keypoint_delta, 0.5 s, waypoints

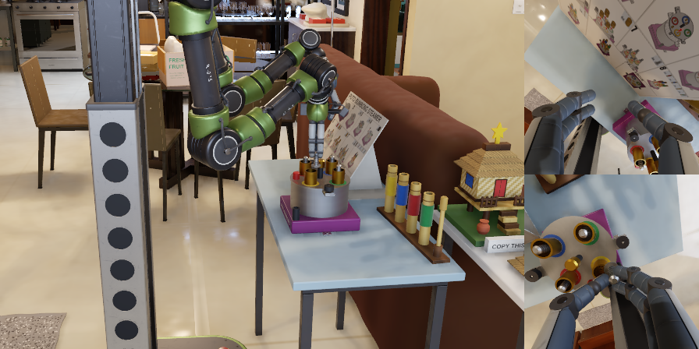R 157 509 1596, 1 100 -10, -11 -9 -99, 3, tips 0 -11 145, 12 11 146, -12 7 147. L 206 491 1946, 0 100 1, 76 1 -65, 45, tips 0 32 146, 12 -30 147, -12 -31 147. Base. Camera 1501, 0 34 94, 100 -1 0

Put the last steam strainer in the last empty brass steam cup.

R490516522497499497501500505t500504498i500496499m500497498 L500500500503500497497500503t500500500i500500500m500499500 B500500500
